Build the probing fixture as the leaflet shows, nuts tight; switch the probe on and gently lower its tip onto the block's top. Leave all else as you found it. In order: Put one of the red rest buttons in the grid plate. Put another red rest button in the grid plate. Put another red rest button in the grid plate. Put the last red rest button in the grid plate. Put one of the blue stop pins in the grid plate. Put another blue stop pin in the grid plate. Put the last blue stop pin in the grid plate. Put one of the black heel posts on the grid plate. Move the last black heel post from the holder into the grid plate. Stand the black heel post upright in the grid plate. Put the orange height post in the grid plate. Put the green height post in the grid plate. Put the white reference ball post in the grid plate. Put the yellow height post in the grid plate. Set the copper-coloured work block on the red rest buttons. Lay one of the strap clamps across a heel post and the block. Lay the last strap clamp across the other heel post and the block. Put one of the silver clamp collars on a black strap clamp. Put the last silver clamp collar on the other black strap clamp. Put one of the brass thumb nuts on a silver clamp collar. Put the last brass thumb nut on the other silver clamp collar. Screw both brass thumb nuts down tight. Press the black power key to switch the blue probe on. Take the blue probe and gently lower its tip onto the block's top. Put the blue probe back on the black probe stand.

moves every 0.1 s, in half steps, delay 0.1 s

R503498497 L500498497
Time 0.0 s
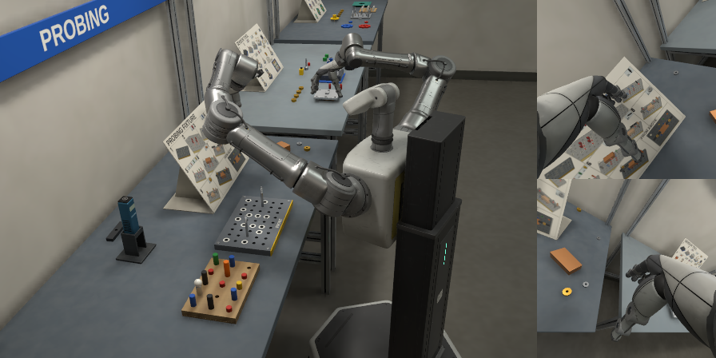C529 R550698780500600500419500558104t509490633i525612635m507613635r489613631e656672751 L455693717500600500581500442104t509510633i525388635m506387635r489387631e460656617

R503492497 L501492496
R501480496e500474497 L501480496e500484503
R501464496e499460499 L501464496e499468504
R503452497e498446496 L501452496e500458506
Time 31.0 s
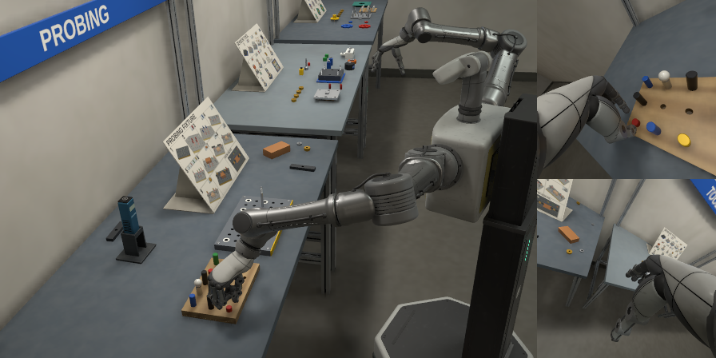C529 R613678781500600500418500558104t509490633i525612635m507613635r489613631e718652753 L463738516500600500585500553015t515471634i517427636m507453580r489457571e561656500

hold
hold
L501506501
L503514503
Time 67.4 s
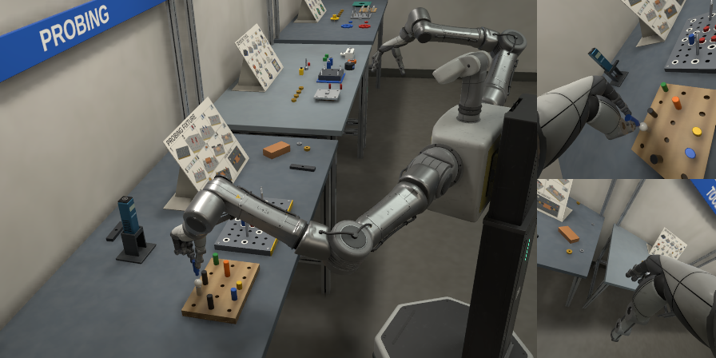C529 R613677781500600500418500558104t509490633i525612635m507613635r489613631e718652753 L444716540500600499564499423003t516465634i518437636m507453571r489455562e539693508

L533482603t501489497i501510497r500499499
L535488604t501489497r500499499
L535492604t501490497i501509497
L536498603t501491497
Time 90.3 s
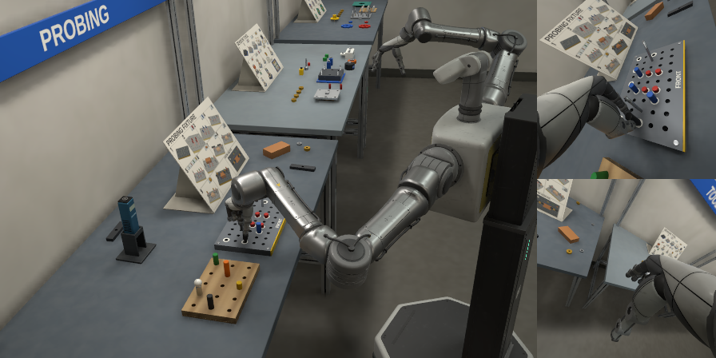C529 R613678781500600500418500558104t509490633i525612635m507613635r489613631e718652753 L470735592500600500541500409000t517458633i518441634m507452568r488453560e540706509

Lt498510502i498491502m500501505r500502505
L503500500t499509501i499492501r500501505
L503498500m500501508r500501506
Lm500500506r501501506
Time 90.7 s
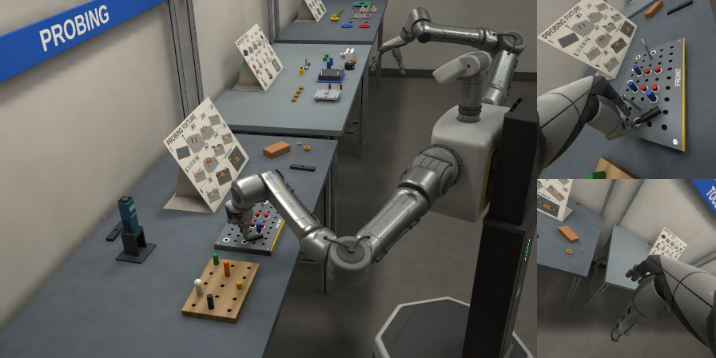C529 R613677781500600500418500558104t509490633i525612635m507613635r489613631e718652753 L470736592500600500541500409008t516467634i517433635m507453572r488454564e540706509

Lm500499504
Lm500500502r501502504
Lm500500502r500501502
hold
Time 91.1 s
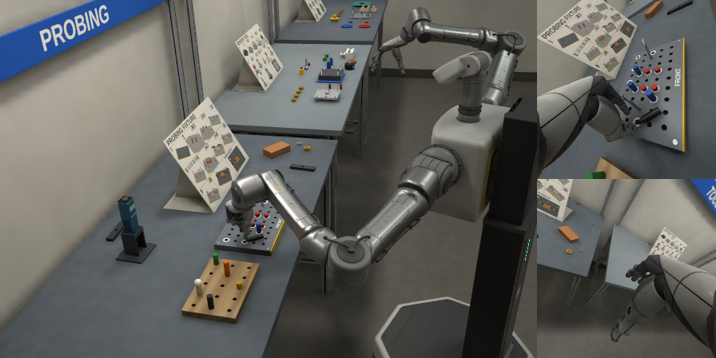C529 R613678781500600500418500558104t509490633i525612635m507613635r489613631e718652753 L470736592500600500541500409010t515468634i517431635m507453578r489456571e540706509

L501496499t500502500i500497500m500500502
L501480499t499503500i499496500
L501462493
L494456468500496500500
L487460440500494500500
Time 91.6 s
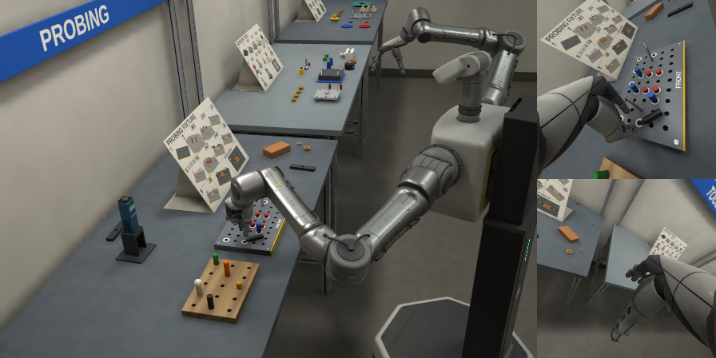C529 R613678781500600500418500558104t509490633i525612635m507613635r489613631e718652753 L470731591500600500542500409015t515471634i516428635m507453580r489456571e540703508

L480468417500492500500
L476476405500490500500
L474484401499490499500
L475488399499490499500
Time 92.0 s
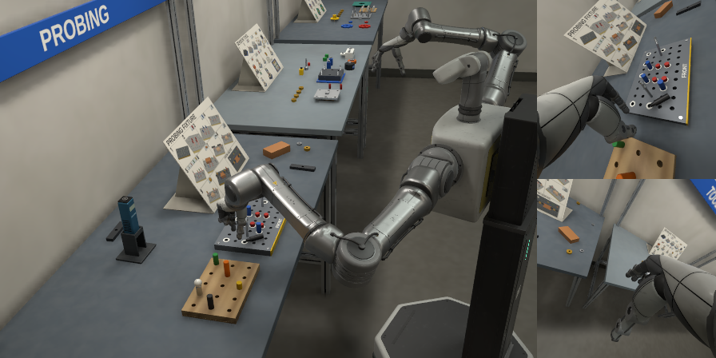C529 R613677781500600500418500558104t509490633i525612635m507613635r489613631e718652753 L465725572500600500548501412015t515471634i516428635m507453580r489456571e545701503

L475490399500490500500
L475494399499488501500
L475496399497488500500
L475500399497490500500
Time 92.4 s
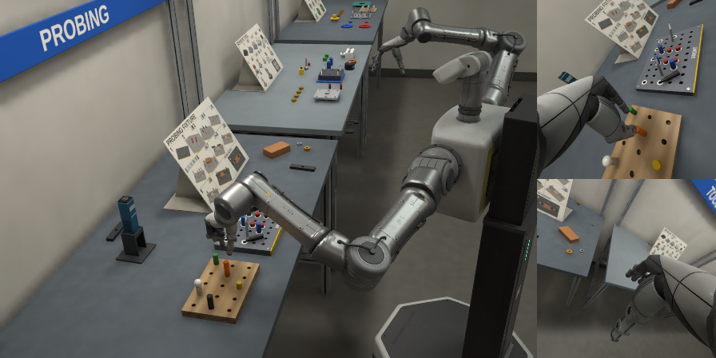C529 R613677781500600500418500558104t509490633i525612635m507613635r489613631e718652753 L459723550500600501555501416015t515471634i516428635m507453580r489456571e549701501

L472502399497490500500
L474508401497488500500
L477514409497490500500e496488502
L482522424497492500500e494494503
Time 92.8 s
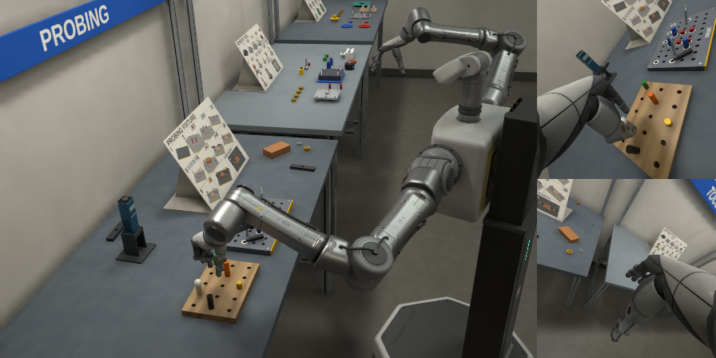C529 R613677781500600500418500558104t509490633i525612635m507613635r489613631e718652753 L453725529500600501561501421015t515471634i516428635m507453580r489456571e549700501

L491530454e497506503
L498532482e501512501
L501520496
hold
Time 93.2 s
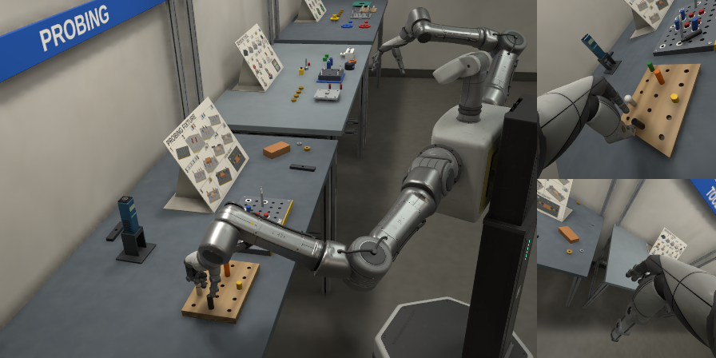C529 R613677781500600500418500558104t509490633i525612635m507613635r489613631e718652753 L451731520500600500563500422015t515471634i516428635m507453580r489456571e549701501

hold
hold
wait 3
L503496503
hold
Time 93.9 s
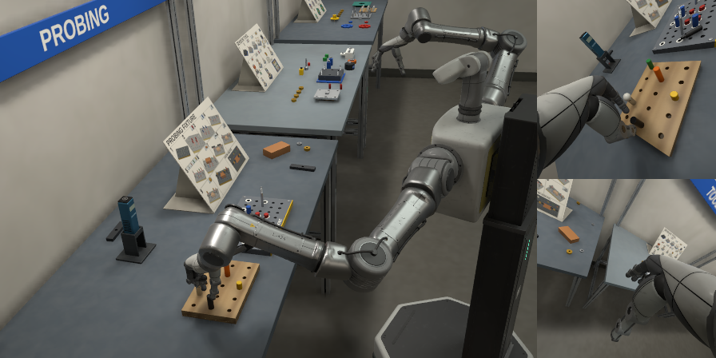C529 R613677781500600500418500558104t509490633i525612635m507613635r489613631e718652753 L451732520500600500563500422015t515471634i516428635m507453580r489456571e549701501

hold
hold
L501506501
L503516503
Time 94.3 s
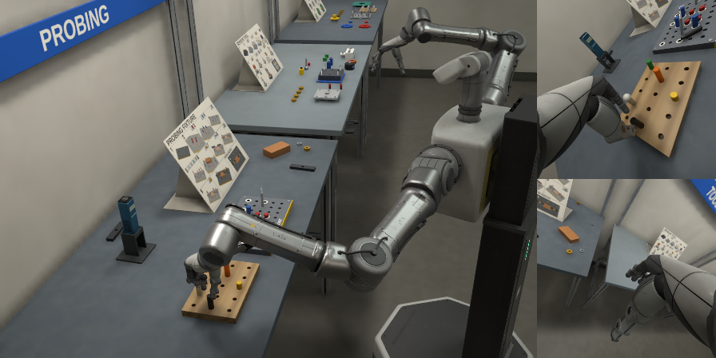C529 R613677781500600500418500558104t509490633i525612635m507613635r489613631e718652753 L451732520500600499563500422015t515471634i516428635m507453580r489456571e549702501

L503518503
L501516501t500498500i500501500
L501512501t501495500i501504500
L503506500i501505500
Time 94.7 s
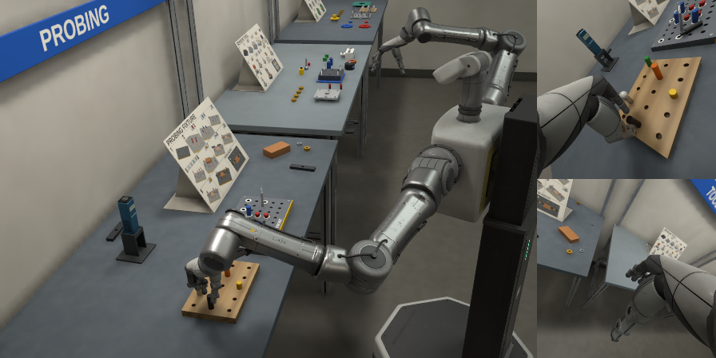C529 R613677781500600500418500558104t509490633i525612635m507613635r489613631e718652753 L451736521500600500563500422013t515470634i516429635m507453580r489456571e549704501

Lt500496500i500504500
Lt501497500i500504500
Lt500497500i500504500
Lt500497500i500504500
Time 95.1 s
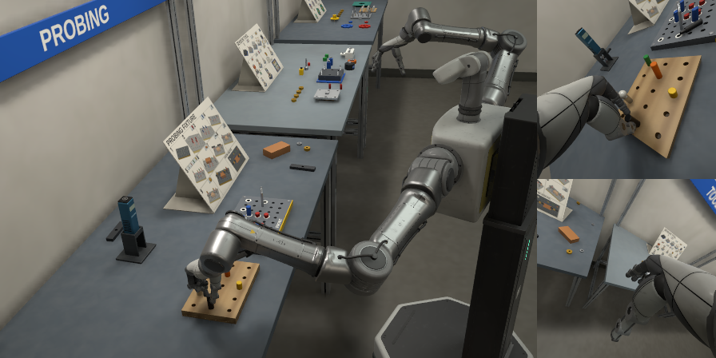C529 R613677781500600500418500558104t509490633i525612635m507613635r489613631e718652753 L451736521500600500563500422006t516465634i517434635m507453580r489456571e549704501

hold
Lt500494498i501506498m500500498r500500498
L503496500t501490497i502510497m500500496r500500497
L503486500t501490497r500500497
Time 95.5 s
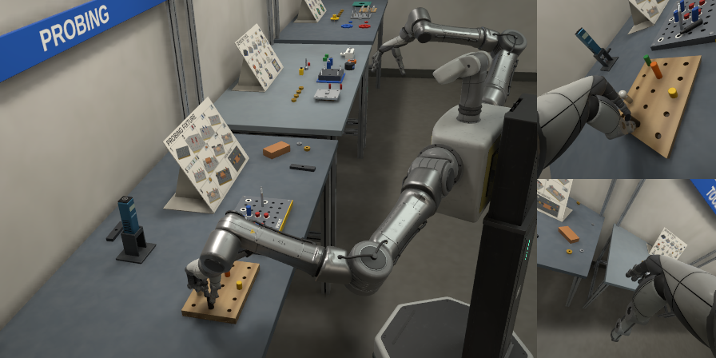C529 R613677781500600500418500558104t509490633i525612635m507613635r489613631e718652753 L451736521500600500563500422003t516464634i517436635m507453578r489456569e549704501

L503470503t501489497i502510497m500500497r500500497
L506452514t501489497m500500497r500500497
L511442529t501489497m500500497r500500497
L517442556t501489497m500500497r500499497
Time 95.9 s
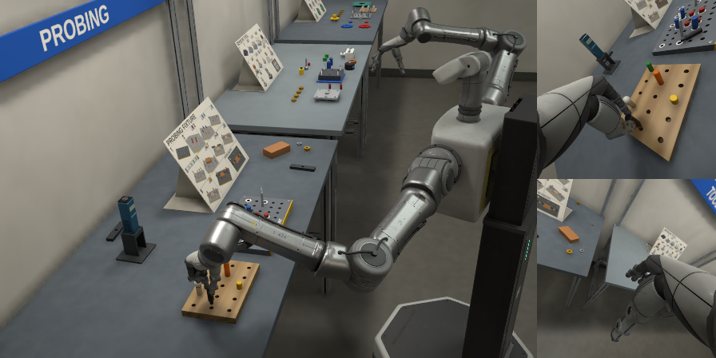C529 R613677781500600500418500558104t509490633i525612635m507613635r489613631e718652753 L452728524500600499563500422003t516463634i518436635m507453574r489456565e549700501

L522448580t501489497m500500497r500499497
L526456591
L527464595t501489497m500500497r500499497e501488499
L529470596e497482500
